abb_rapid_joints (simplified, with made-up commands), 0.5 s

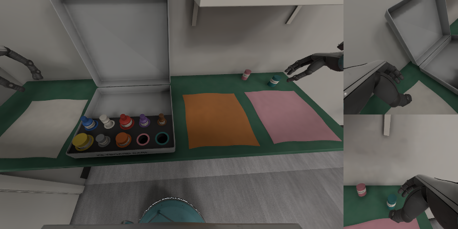R joints 118 76 -98 78 -85 46 -142, 655 -505 80, 22 42 -88, 88 -47 0, 51, tips 15 14 124, 22 79 126, 4 80 125. L joints 101 89 -61 102 101 -73 9, 524 437 151, -3 -21 -98, -99 15 0, 43, tips 15 -18 124, 21 -76 126, 4 -76 126. Torso joints 115. Base. Camera 235 0 374, 59 0 -81, 0 -100 0
T_ROB_R: MoveAbsJ [117.7,76.5,-98.1,78.0,-85.5,45.7,-142.1], v10, fine, tool0;
T_ROB_R: g_MoveTo 50.7;
T_ROB_R: Set_thumb [15.0,13.9,124.3];
T_ROB_R: Set_index [21.5,79.5,125.5];
T_ROB_R: Set_middle [3.9,79.7,125.0];
T_ROB_L: MoveAbsJ [100.7,88.8,-60.7,101.7,101.2,-72.6,9.3], v10, fine, tool0;
T_ROB_L: g_MoveTo 43.3;
T_ROB_L: Set_thumb [14.8,-17.9,124.1];
T_ROB_L: Set_index [21.2,-76.3,125.8];
T_ROB_L: Set_middle [3.8,-76.0,125.5];
Set_torso [115.0];
Set_base [0.0,0.0,0.0];

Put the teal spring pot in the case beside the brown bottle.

T_ROB_R: MoveAbsJ [116.0,72.3,-97.5,72.1,-83.6,44.6,-144.6], v50, fine, tool0;
T_ROB_R: g_MoveTo 51.0;
T_ROB_R: Set_thumb [15.1,13.7,124.3];
T_ROB_R: Set_index [21.5,79.7,125.5];
T_ROB_R: Set_middle [3.9,79.8,125.0];
T_ROB_L: MoveAbsJ [100.8,88.8,-60.6,101.7,101.2,-72.6,9.3], v10, fine, tool0;
T_ROB_L: Set_thumb [15.0,-17.6,124.1];
Set_base [0.1,-0.2,0.0];
